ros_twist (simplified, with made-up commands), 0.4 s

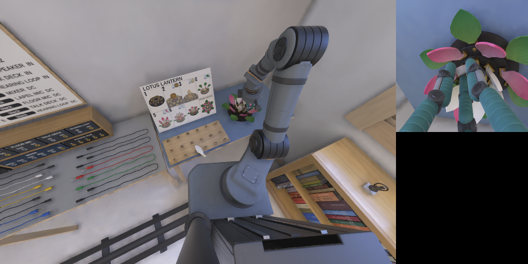R 522 -196 104, 18 -28 -94, -72 62 -32, 20. Base. Head -4 61. Camera 5 164 759, 48 -3 -88, -7 -100 0

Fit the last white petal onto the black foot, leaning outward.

twist: {linear: {x: -0.017, y: 0.028, z: 0.060}, angular: {x: 0.02, y: 0.00, z: -0.07}}
gripper: {position: 0.020}
cmd_vel: {linear: {x: 0.000, y: 0.000}, angular: {z: 0.000}}
head: {pan: 0.00, tilt: 0.00}
